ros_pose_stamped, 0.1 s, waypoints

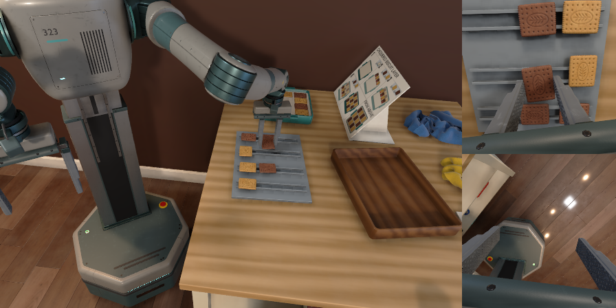R 496 -165 264, 0 0 -100, 0 -100 0, 128. L 334 549 66, 0 1 -100, -41 -91 -1, 47. Base. Camera 1077 -31 774, -67 38 -64, 47 88 3
right_pose: {position: {x: 0.4956, y: -0.1654, z: 0.2640}, orientation: {x: -1.000, y: 0.000, z: 0.001, w: 0.000}}
right_gripper: {position: 0.1280}
left_pose: {position: {x: 0.3337, y: 0.5493, z: 0.0664}, orientation: {x: -0.978, y: 0.210, z: 0.000, w: 0.005}}
left_gripper: {position: 0.0473}
base: {forward: 0.0000, left: 0.0000, turn_left: 0.000}

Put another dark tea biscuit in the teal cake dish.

right_pose: {position: {x: 0.4955, y: -0.1646, z: 0.2642}, orientation: {x: -1.000, y: 0.000, z: 0.000, w: 0.000}}
left_pose: {position: {x: 0.2824, y: 0.6082, z: 0.0955}, orientation: {x: -0.997, y: 0.073, z: 0.007, w: 0.011}}
left_gripper: {position: 0.0441}
base: {forward: 0.0001, left: -0.0003, turn_left: -0.001}
